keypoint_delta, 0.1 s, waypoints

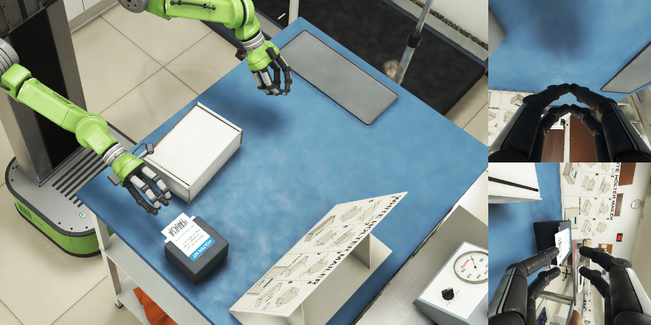R -110 1464 799, 71 26 -66, 19 -97 -18, 30, tips 18 -23 147, 18 23 146, -18 23 147, -18 -23 146. L 197 1444 1155, 52 77 -37, 58 0 81, 0, tips 19 6 147, 18 -6 147, -18 -6 146, -18 7 146. Base. Camera 1581, 6 84 53, 100 -7 0

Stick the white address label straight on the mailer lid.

R507527493499497498498506500t500500500i500500500m500500500r500500500 L501500500499501499499500499t500496498i500507497m500504499r500496499 B500499500
